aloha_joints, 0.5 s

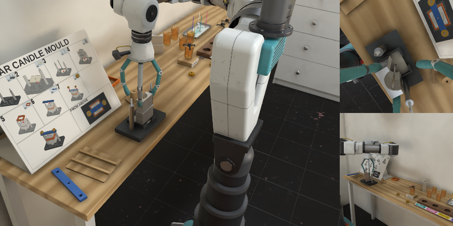R joints 89 42 -87 124 -93 92 -39, 362 -85 114, 0 0 -100, 51 -86 0, 72, tips 0 -38 200, 42 24 200, -34 20 200. Torso joints 330. Base. Camera -131 678 718, 36 -72 -59, -87 -49 6
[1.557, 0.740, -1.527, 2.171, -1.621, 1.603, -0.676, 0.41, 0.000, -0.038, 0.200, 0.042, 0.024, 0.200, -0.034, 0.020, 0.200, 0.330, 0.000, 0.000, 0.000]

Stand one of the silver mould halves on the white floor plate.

[1.546, 0.741, -1.534, 2.174, -1.635, 1.596, -0.674, 0.33, 0.000, -0.029, 0.197, 0.042, 0.024, 0.200, -0.024, 0.007, 0.197, 0.330, 0.000, 0.000, 0.000]
